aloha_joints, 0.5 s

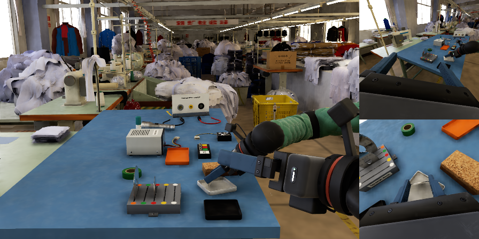R joints 62 47 -69 122 -157 93 80, 790 -214 38, 73 -22 -64, -29 -96 0, 47. L joints 27 10 19 130 67 -86 144, 700 279 256, 70 -71 -7, -70 -66 -28, 110. Torso joints 529. Camera 737 791 432, 14 -97 -22, -99 -14 -2
[0.479, 0.174, 0.331, 2.263, 1.171, -1.495, 2.506, 1.00, 1.080, 0.827, -1.201, 2.123, -2.732, 1.624, 1.405, 0.43, 0.529]

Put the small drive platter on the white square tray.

[0.479, 0.174, 0.331, 2.262, 1.170, -1.495, 2.506, 1.00, 1.057, 0.829, -1.212, 2.147, -2.756, 1.635, 1.426, 0.39, 0.529]
